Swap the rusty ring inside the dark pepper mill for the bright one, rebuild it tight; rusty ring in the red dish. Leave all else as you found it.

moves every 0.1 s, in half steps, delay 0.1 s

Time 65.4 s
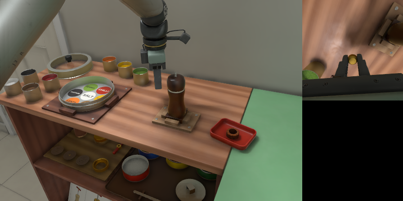C533 R501599426500600500512500401021e469501349

R513440470499466501500
R517446466500466500500
R519448462500464500500
R519450456500464500500
R520454455500466500500
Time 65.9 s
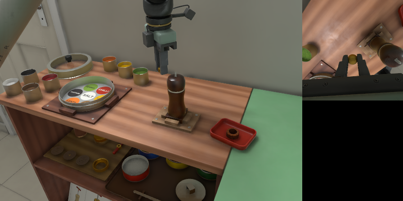C533 R505583417500600500545500411021e469494338

R521454453500466500500
R523456452499466501500
R521458453499466501500
R521462453500466500500
R516478462500474500500
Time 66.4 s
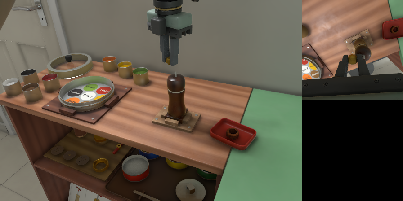C533 R510570404500600500571500430021e468488326

R511492475500482500500
R507500487
hold
hold
hold
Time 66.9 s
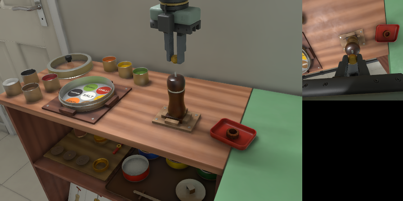C533 R512569399500600500579500438021e467487323

R500518500
R499534501500498500500
R499534501
R500526500
R500520500
